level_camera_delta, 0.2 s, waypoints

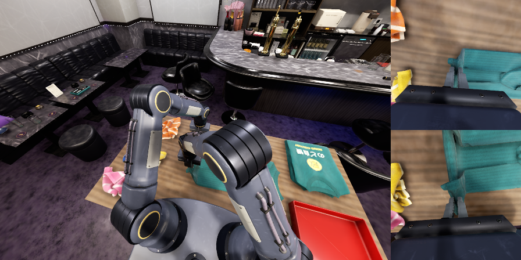R -24 656 305, 0 100 0, 97 0 -25, 8. L 27 656 496, 0 100 1, 97 0 -25, 8. Base. Camera 819, 0 76 65, 100 0 0

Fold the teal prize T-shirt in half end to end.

R504497499500500500498 L504496499500500500497 B500500500
